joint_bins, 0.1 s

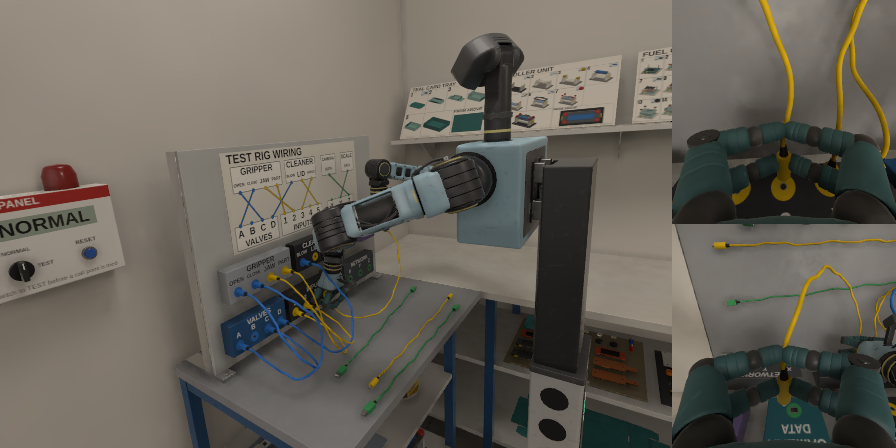R joints 74 32 -71 104 79 -102 -21, 445 -87 269, 0 1 -100, 0 100 1, 0, tips 19 -7 108, 19 5 106, -19 11 108, -19 -11 107. L joints 71 25 -101 77 67 -68 -31, 526 128 63, 14 7 -99, 1 100 8, 0, tips 19 6 108, 19 -6 107, -19 -11 107, -19 11 107. Torso joints 861. Base. Camera -185 959 602, 60 -76 -23, -79 -60 -8

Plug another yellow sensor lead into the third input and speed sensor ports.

128 128 128 128 128 128 128 0 128 128 128 128 128 128 128 128 128 128 128 128 128 127 128 126 128 129 127 0 128 128 128 128 128 128 128 128 128 128 128 128 128 128 128 128
